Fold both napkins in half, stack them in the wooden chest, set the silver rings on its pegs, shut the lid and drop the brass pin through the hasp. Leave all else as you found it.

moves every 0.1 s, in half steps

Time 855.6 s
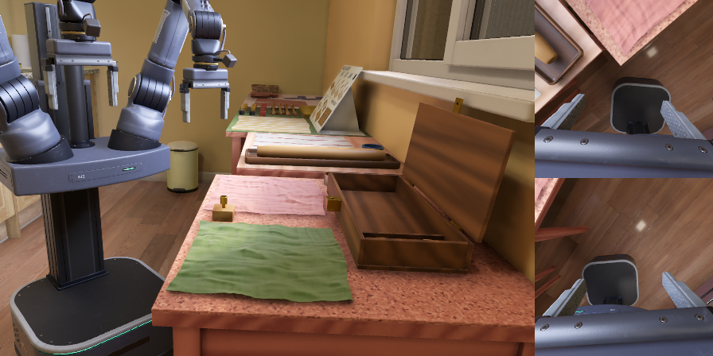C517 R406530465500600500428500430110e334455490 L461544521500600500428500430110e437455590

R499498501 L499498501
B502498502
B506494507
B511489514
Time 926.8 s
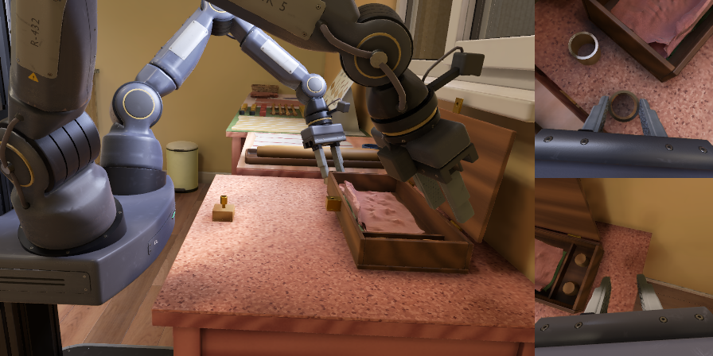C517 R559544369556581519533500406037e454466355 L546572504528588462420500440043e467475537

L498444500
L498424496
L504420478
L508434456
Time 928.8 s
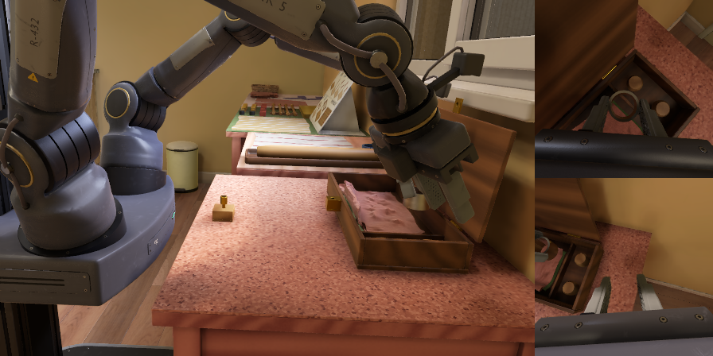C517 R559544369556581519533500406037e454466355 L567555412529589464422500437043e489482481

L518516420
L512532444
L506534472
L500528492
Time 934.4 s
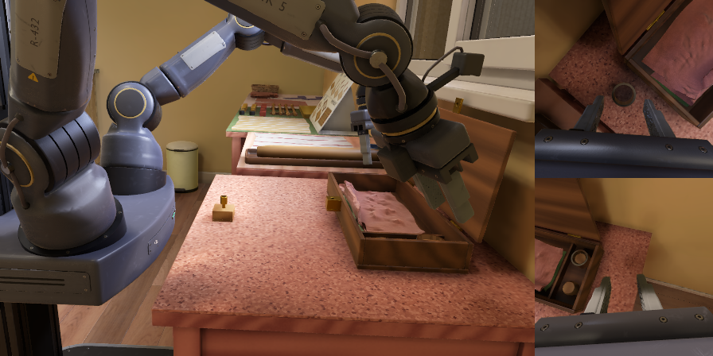C517 R559544369556581519533500406037e454466355 L571562499516597479420500440057e486484519

L498498500
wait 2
L500498498
hold
L498500500
hold
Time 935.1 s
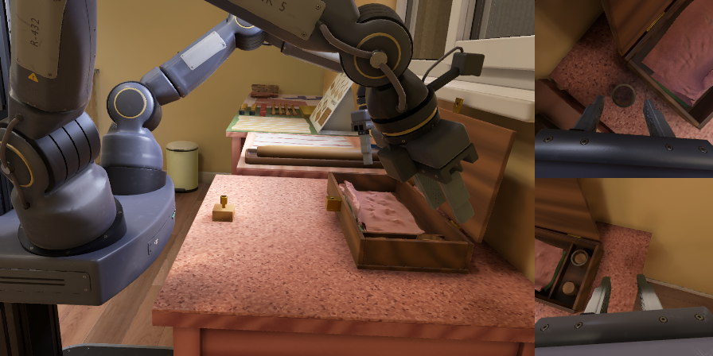C517 R559544369556581519533500406037e454466355 L571562498516597479420500440057e486484519

L498500500
L500510496
L502522494
L504538494
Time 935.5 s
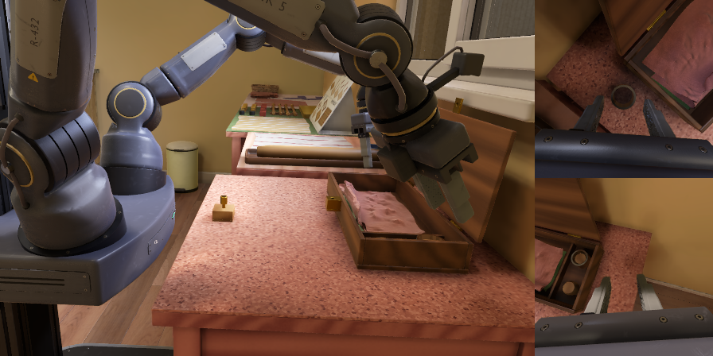C517 R559544369556581519533500406037e454466355 L571565498516597479420500440057e487485519

L504546494
L502542494
L500530498
L498516500
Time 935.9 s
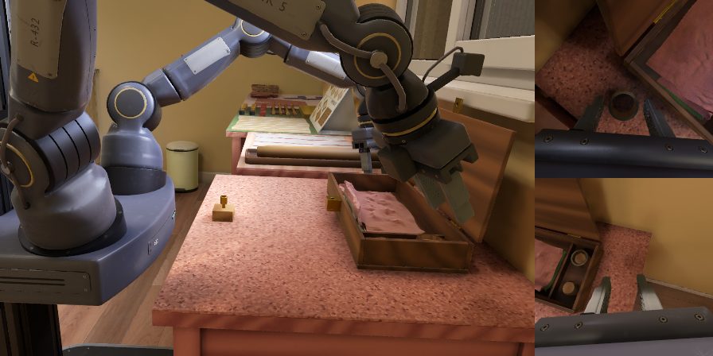C517 R559544369556581519533500406037e454466355 L572573497516597479420500440057e490488519

hold
hold
L498498500500502500479
hold
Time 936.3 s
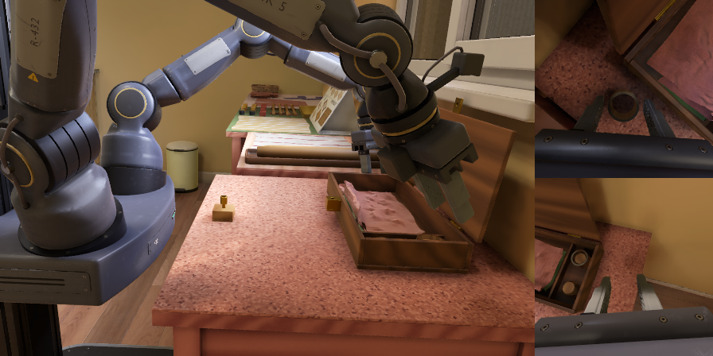C517 R559544369556581519533500406037e454466355 L572574497516597479420500440057e490489519

L498498502500500500500
hold
hold
hold
L500496500
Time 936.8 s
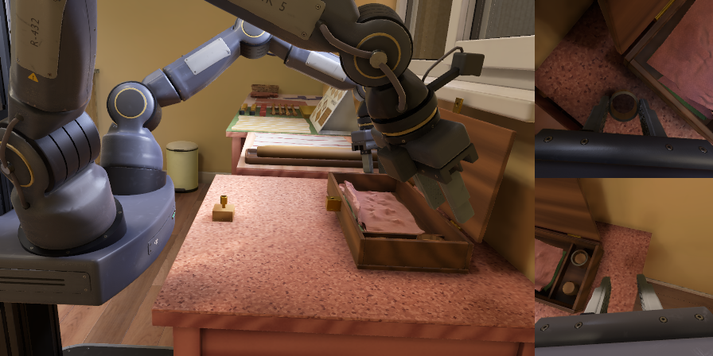C517 R559544369556581519533500406037e454466355 L572574497515597479420500440042e490489519

L500486500
L498470500500500500490
L498440500
L498418494
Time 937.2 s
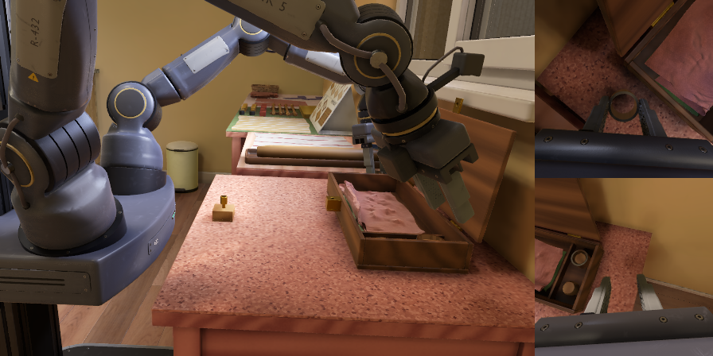C517 R559544369556581519533500406037e454466355 L572568497515597479420500440042e489486519

L492420474
L486438452500498500500
L480466424500496500500
L476486400500496500500
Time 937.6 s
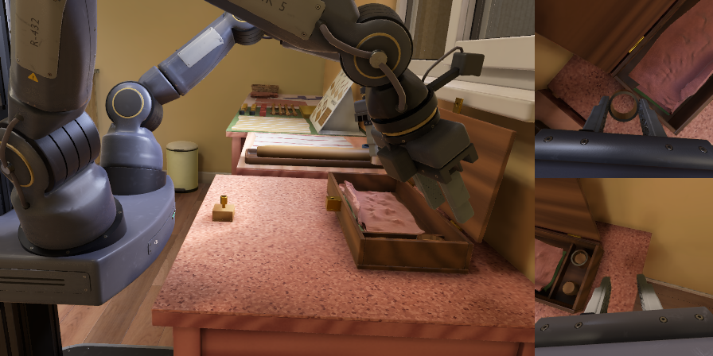C517 R559544369556581519533500406037e454466355 L570555487516597480421500439042e485480514

L472498388500496500500
L472500390500496500500
L474500394500496500500
L472498390498496500500
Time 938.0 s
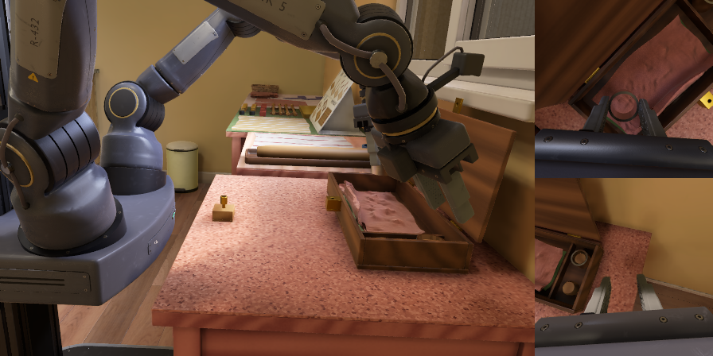C517 R559544369556581519533500406037e454466355 L564555463516597480423500437042e485477503

L474498392498496500500
L472498392500496500500
L474498390500496498500
L472498390500496498500
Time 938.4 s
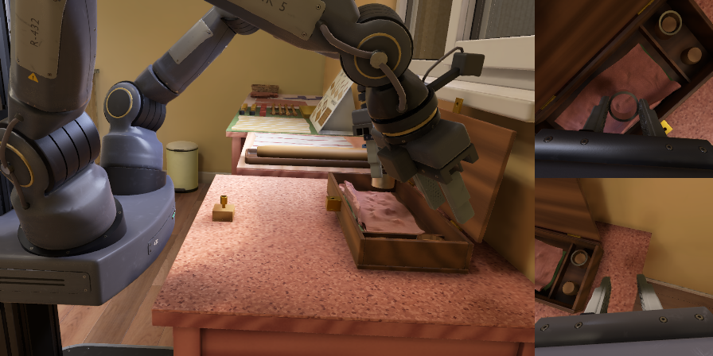C517 R559544369556581519533500406037e454466355 L559555439517597481425500434042e484476490

L474498394500496500500
L474498392498496500500
L474498392498496500500
L472502396500496500500
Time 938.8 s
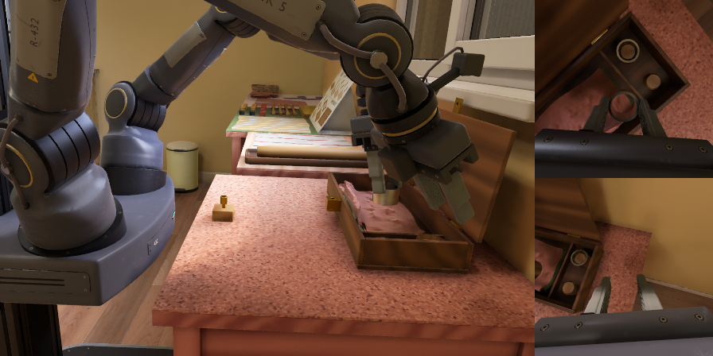C517 R559544369556581519533500406037e454466355 L554555416518597481427500432042e484479476

L478516416500496500500
L484530440
L492536470
L496530490
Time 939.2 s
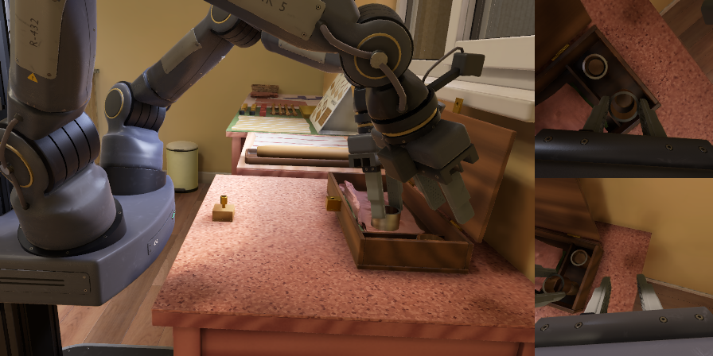C517 R559544368556581520533500406037e454466355 L550560402518597482428500430042e485484465

L498516500
L498504502
hold
hold
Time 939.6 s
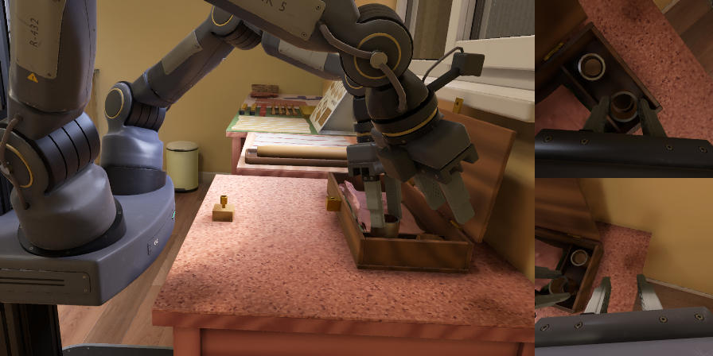C517 R559544368556581520533500406037e454466355 L550563402518597481428500431042e485484465

hold
hold
hold
L498498504
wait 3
L498506502
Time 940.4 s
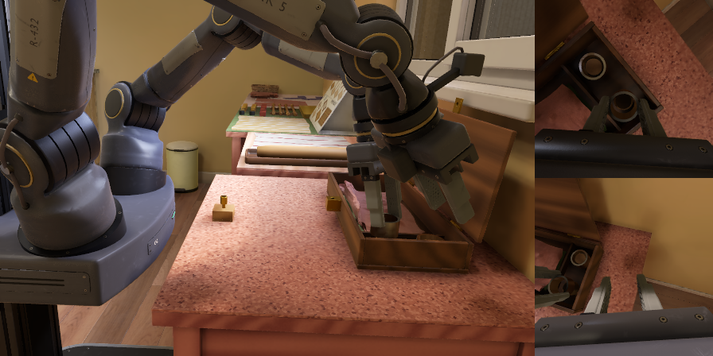C517 R559544368556581520533500406037e454466355 L550563402518597481428500431042e485484465

L498516502
L498526504
L498528502
L498526502
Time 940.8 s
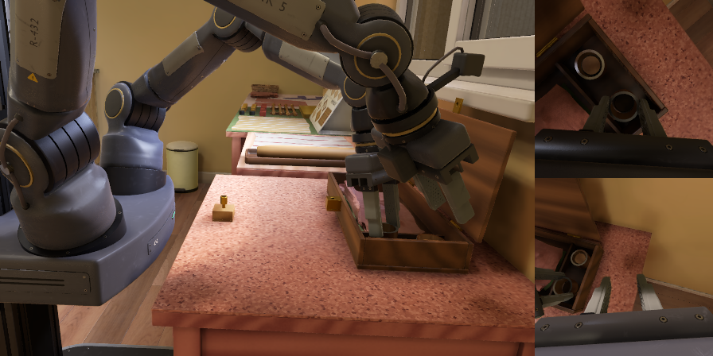C517 R559544369556581520533500406037e454466355 L550568402518597482428500431042e486486465

L498522502
L498514502
hold
hold
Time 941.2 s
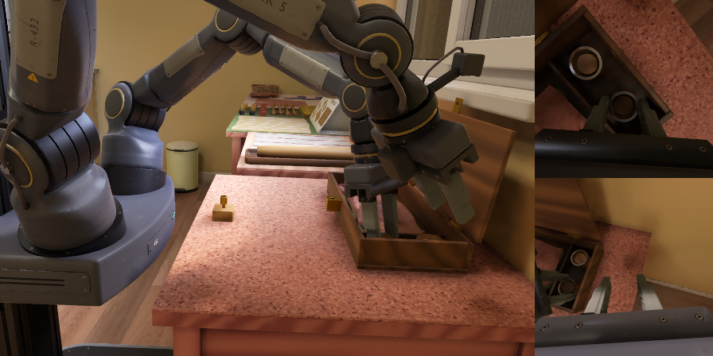C517 R559544369556581520533500406037e454466355 L550571402518597482428500431042e487487464

hold
L498496502500500500510
L498496502500500500508
hold
hold
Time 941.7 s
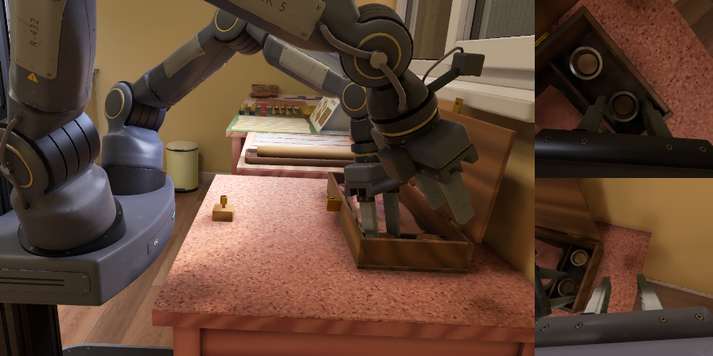C517 R559544369556581520533500406037e454466355 L550571402518597482428500431052e487487464

L498492502
L498482502
L498462502500498498500
L500442504
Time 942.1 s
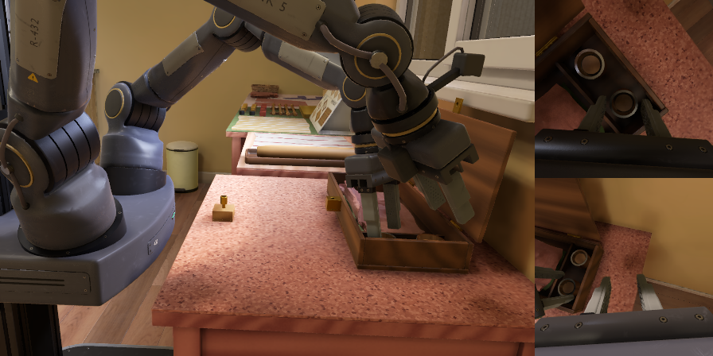C517 R559544369556581520533500406037e454466355 L550566402519597482429501430050e486485465

L502436508496496494500
L506448514494494486500
L512458522490490478500
L518460528488484472500
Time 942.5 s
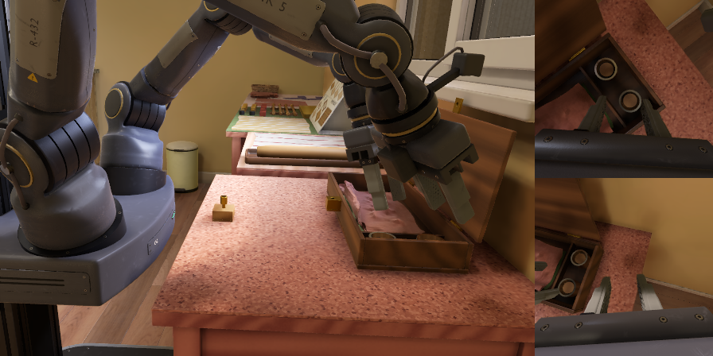C517 R559544368556581520533500406037e454466355 L553555406531593478433505426050e481478469

L522458536484480464487
L524452542482478458500
L526448546482476456500
L526446546482474454500
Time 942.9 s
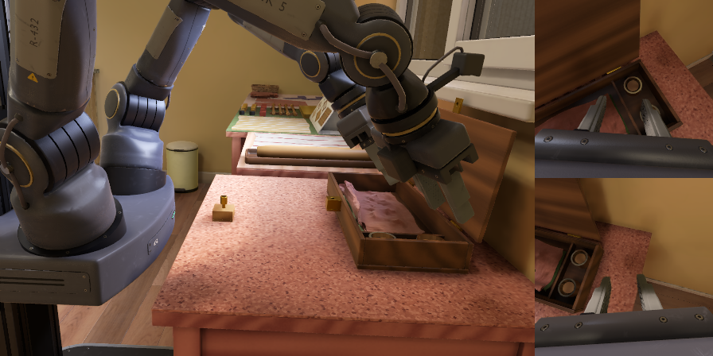C517 R559544369556581520533500406037e454466355 L558545414561575475450512414048e468466472

L524448544482476456500
L522450544482478458500
L522452544482478460500
L522446546482476460500
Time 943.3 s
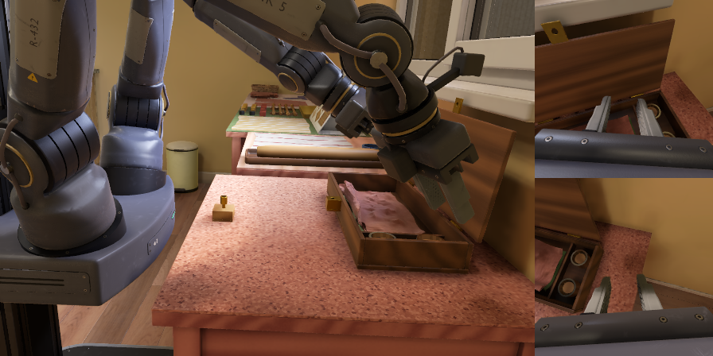C517 R559544368556581520533500406037e454466355 L563535423584551478468513406037e450464455

L522442548482476458500
L522438552482474454500
L520438552482474454500
L520446546484478458500
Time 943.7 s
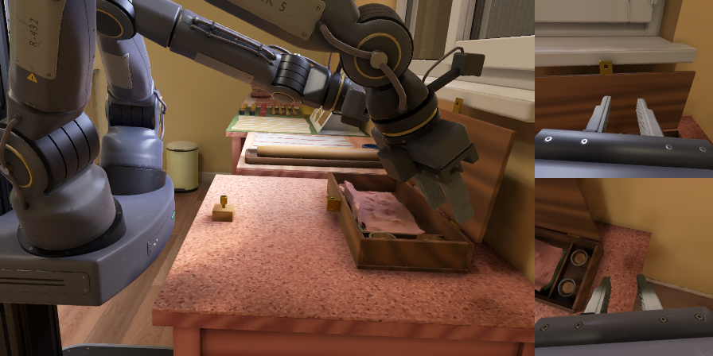C517 R559544368556581520533500406037e454466355 L567523433598519490489506401037e438482429

L526456540486482464500
L540470530490486474500
L552482522492490482500
L546492514496494490500
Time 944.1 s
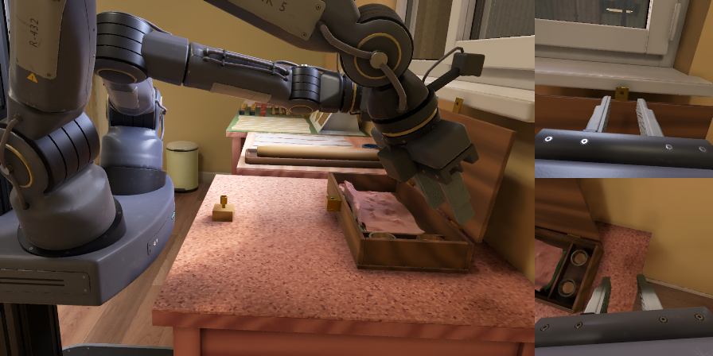C517 R559544369556581520533500406037e454466355 L577517439600502498498500400037e442500419

L530496508
L512498504
hold
hold
L500498502
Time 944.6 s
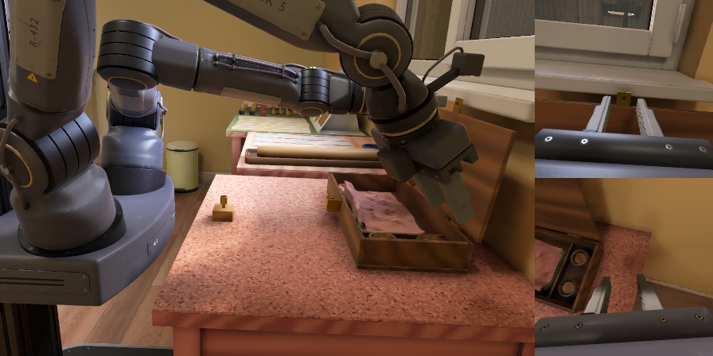C517 R559544369556581520533500406037e454466355 L579517439600501498498500400037e446503419

L502498502500500504500
L504500502500500512500
L510500504500498520500
L514498502500500528500
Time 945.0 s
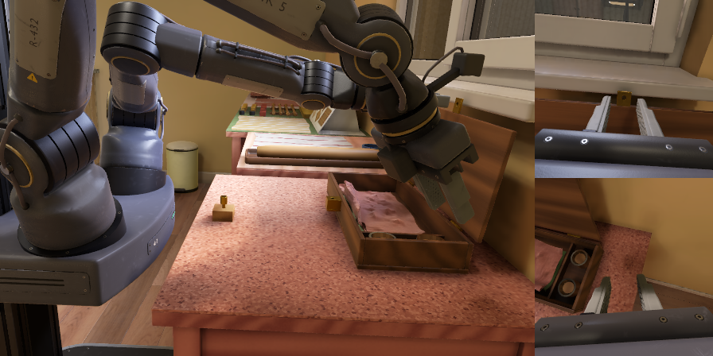C517 R559544368556581520533500406037e454466355 L581517439600509499499500400037e447494424

L516498502500500534500
L516496502500500536500
L516496502500500532500
L516496502500500524500
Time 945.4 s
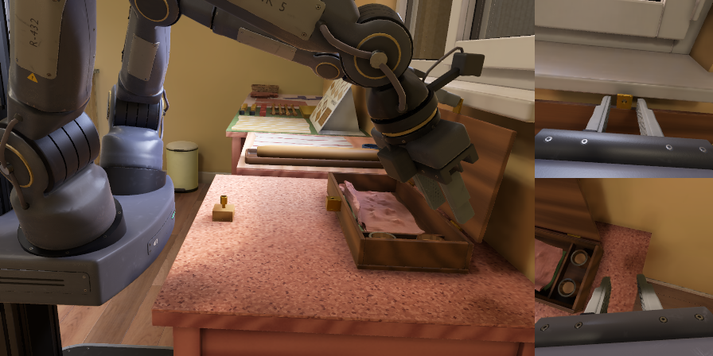C517 R559544369556581520533500406037e454466355 L585517439594533499499500400037e454474444

L518502502500502512500
L518506502500502504500
L512506502
hold
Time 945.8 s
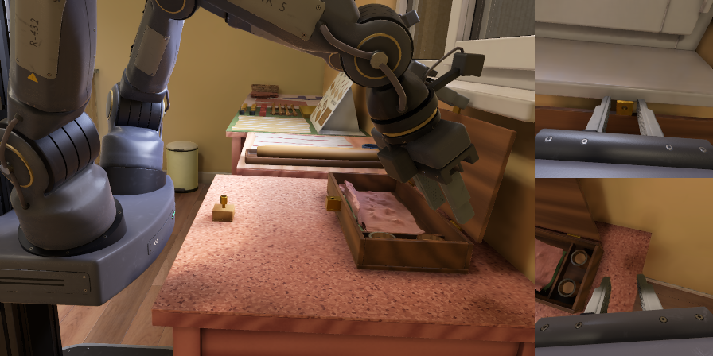C517 R559544368556581520533500406037e454466355 L589518439592538499498500400037e460473449

hold
L498498504498500500477
hold
L498498502
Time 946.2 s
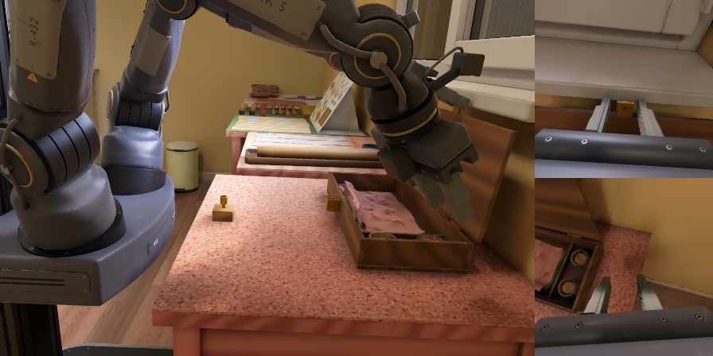C517 R559544369556581520533500406037e454466355 L589518439592538498498500400037e460472450

hold
hold
hold
L496498506
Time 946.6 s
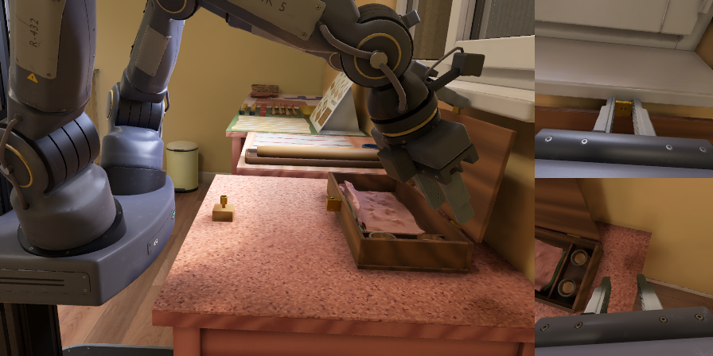C517 R559544368556581520533500406037e454466355 L589518438592538498498500400024e460472450

L486498504500498502500
L472498504500498504500
L448498504500500508500
L428502506500500510500
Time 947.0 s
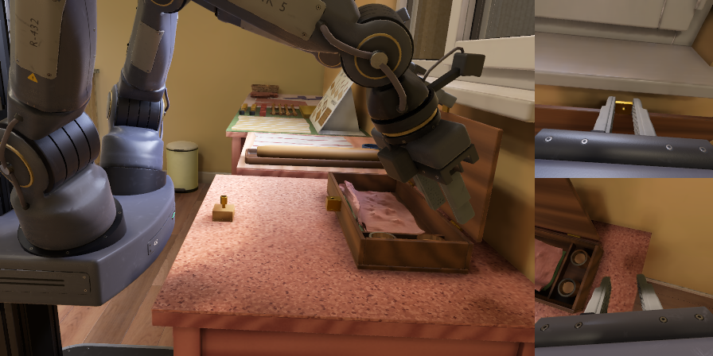C517 R559544368556581520533500406037e454466355 L581518439591541498498500400024e455470450

L416510506500500512500
L412518506500498514500
L410530504500498514500
L412538504500500514500
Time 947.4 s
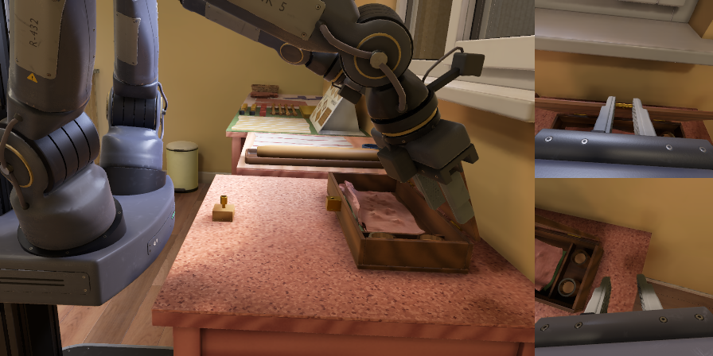C517 R559544368556581520533500406037e454466355 L563522439588548499498500400024e441464451

L420546504500500514500
L426554504500500514500
L430564504500500514500
L438570504500500514500
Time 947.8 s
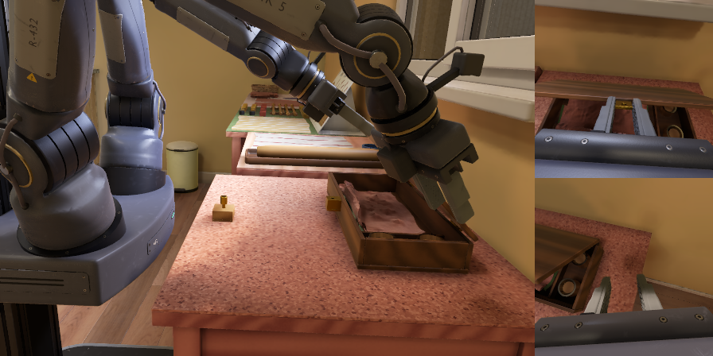C517 R559544368556581520533500406037e454466355 L547534439583556499498500400024e432463450

L446574504500500512500
L454582504500500512500
L464584504500500512500
L472584504500500512500
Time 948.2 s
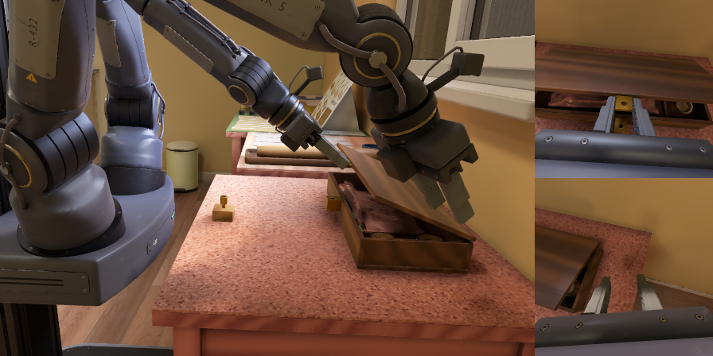C517 R559544368556581520533500406037e454466355 L538551439578563499499500400024e430466445

L484572504500500512500
L492558502500500510500
L496542502500500506500
L500532502500500504510
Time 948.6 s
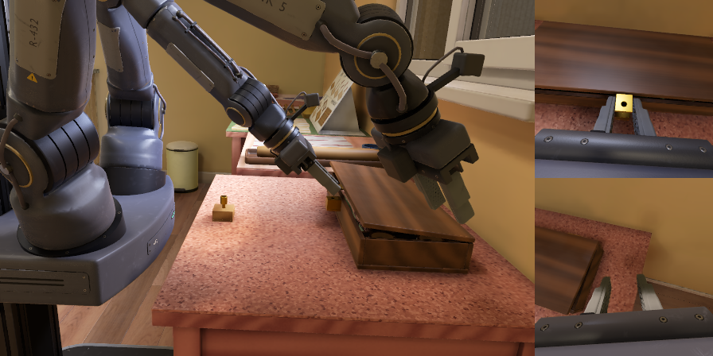C517 R559544369556581520533500406037e454466355 L536562439574567499499500400024e434469441

L500516502500500502509
hold
hold
hold
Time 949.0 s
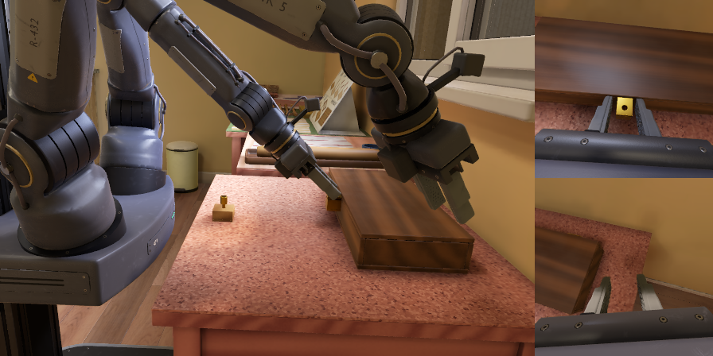C517 R559544369556581520533500406037e454466355 L536563440574568499499500400033e435470440

hold
hold
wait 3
R488498510 L488490502
R476500522498498502500 L476480504
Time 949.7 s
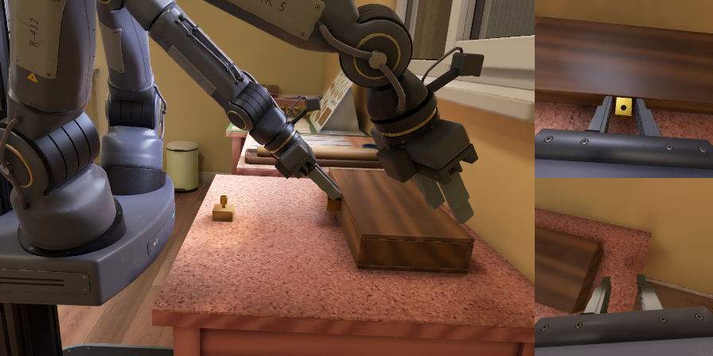C517 R558545369556581520533500406037e453465355 L535563439574568499499500400033e434470441

R456502542 L464468514500502504500
R438504558498496504491 L460462528502504510500
R422506570498496506500 L472474556502508518500
R416508574498494506500 L488494582504512528500
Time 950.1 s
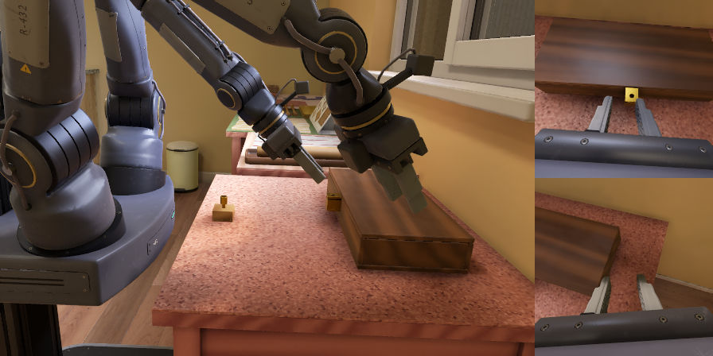C517 R546545380553583520535500406037e446461359 L528557445569573497495501400033e431460454

R414508578498494506500 L500504600504514534500e584448678
R414508578498494506500 L502504604504516534500e578470686
R416508576498494506500 L500502604506516534500
R414508576498494506500 L500500604506516534500
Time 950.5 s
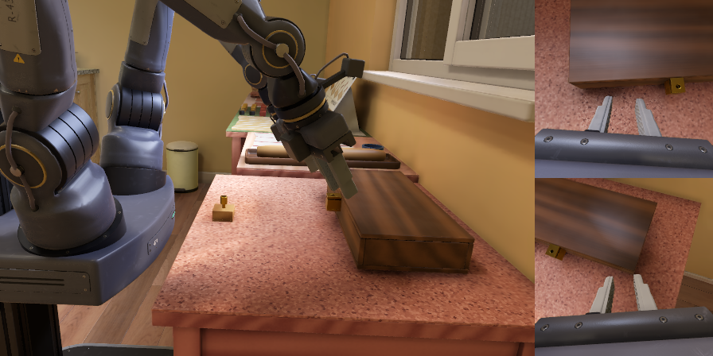C517 R528548396549585520539500408028e436456364 L528558467548588494483502401033e447453491

R414508576498494506500 L500502600504514532500
R414508578498494506500 L498504590504512530500
R414508576498494506500 L498504566502510522500
R414508576498494506500 L498502540502506514500
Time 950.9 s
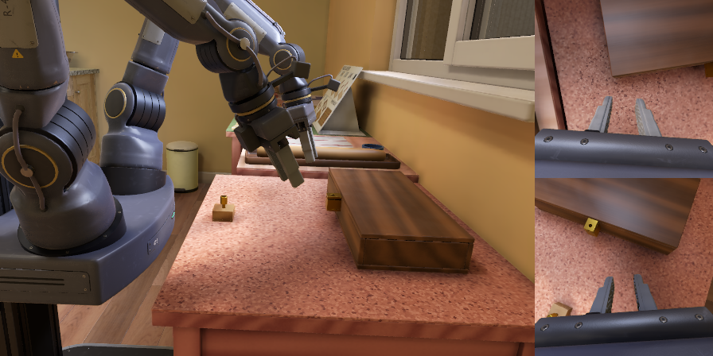C517 R510549413545587521543499410028e429455366 L529558485528596492474500403033e451455506

R414508576498496506500 L498500520
R416510576498496506500
R414510576498494508500 L500498500500500500500
R418512572498494506500 L500498500
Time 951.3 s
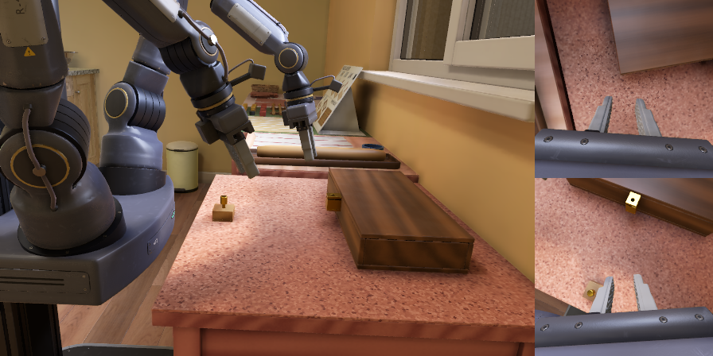C517 R492551429540589521546499411028e428454367 L529558487525597493473500404033e452456507

R428528564498496506500
R444542550500496504500
R466544530500498504500
R484532512
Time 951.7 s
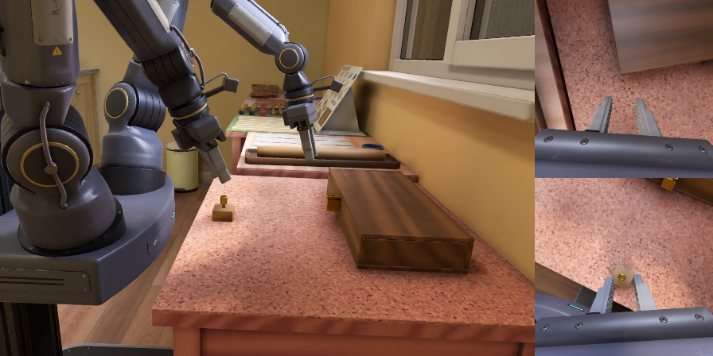C517 R480559440537591520549499413028e438453373 L529558487525597493473500404033e452456507

R494518502e524504508
hold
hold
hold
hold
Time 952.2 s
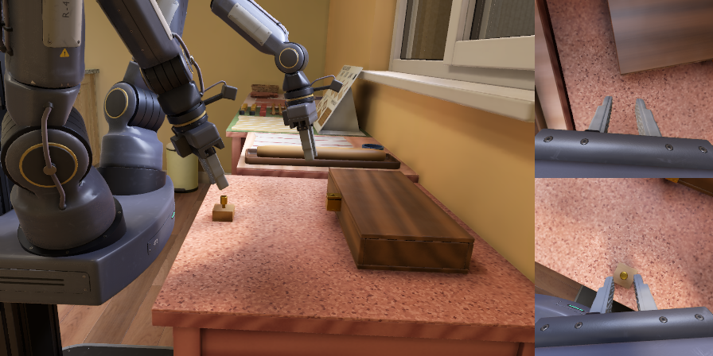C517 R480561440537591520549500413028e441454374 L529558487525597493473500404033e452456507

hold
R500500500 L498500498
hold
L500500498
hold
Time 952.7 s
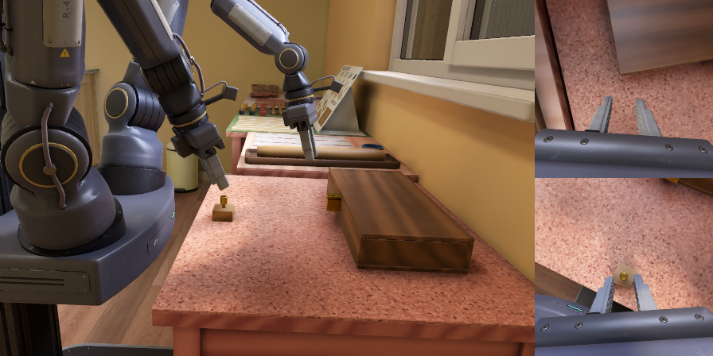C517 R480561440537591521549500413028e441454374 L529559487525597493473500404033e452456507

hold
L498498500
R500502500
R504510504
R506522508
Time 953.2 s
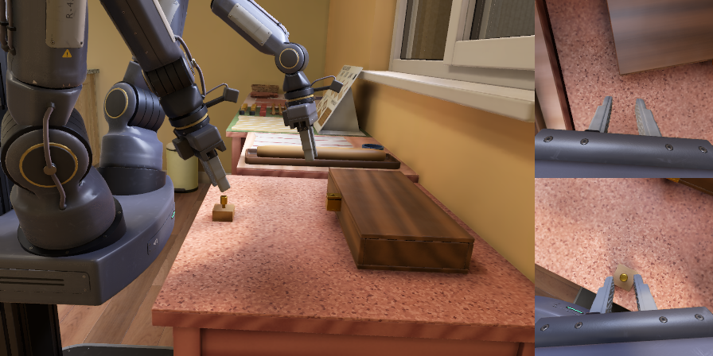C517 R481563440537591521549500413028e442454375 L529559487525597493473500404033e453456507

R508532510
R506532506
R502526502
R498518500
